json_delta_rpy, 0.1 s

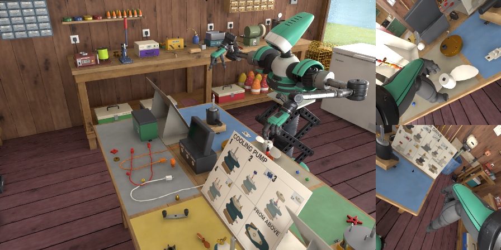R 422 -263 1081, 0 0 -100, 100 0 0, 72, tips 15 -12 123, 15 106 124, 6 44 74, -10 40 66, -22 39 59. L 465 418 913, -1 0 -100, -100 -1 1, 68, tips 15 -5 124, 23 -88 125, 6 -89 125, -10 -40 66, -21 -39 60. Base. Camera 1376 1448 1657, -35 -82 -46, -92 40 -1

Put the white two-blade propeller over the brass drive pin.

{"left": {"position": {"x": 7.1, "y": 1.0, "z": -9.5}}}
